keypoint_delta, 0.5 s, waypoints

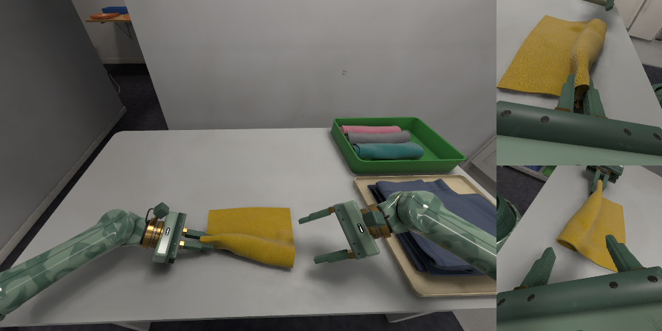R 149 444 201, -85 53 -4, -32 -47 82, 79. L -102 500 217, 92 40 1, 1 1 -100, 13. Base. Head 0 45. Camera 522, 0 71 71, 100 0 0

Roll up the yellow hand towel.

R498514490473457486511512515 L500501500500501507500501494 B500500500 E499500
